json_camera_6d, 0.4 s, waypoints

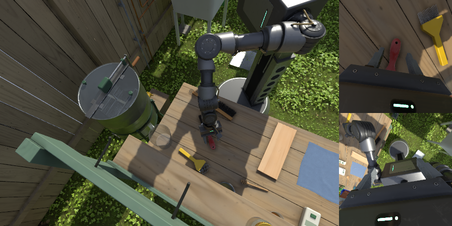R 187 -552 579, 15 39 91, -26 -87 41, 110. L 233 149 1033, 22 69 69, -96 26 6, 60. Camera 1082, -15 -39 -91
{"right": {"position": [0.187, -0.552, 0.579], "rotation": [-0.952, 0.304, 0.031, -0.265, -0.871, 0.414], "gripper": 0.110}, "left": {"position": [0.233, 0.149, 1.033], "rotation": [0.138, 0.676, -0.724, -0.965, 0.257, 0.056], "gripper": 0.060}}

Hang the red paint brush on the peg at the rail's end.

{"right": {"position": [0.188, -0.552, 0.578], "rotation": [-0.952, 0.304, 0.031, -0.265, -0.871, 0.413], "gripper": 0.110}, "left": {"position": [0.242, 0.172, 1.062], "rotation": [0.149, 0.678, -0.720, -0.964, 0.262, 0.047], "gripper": 0.060}}
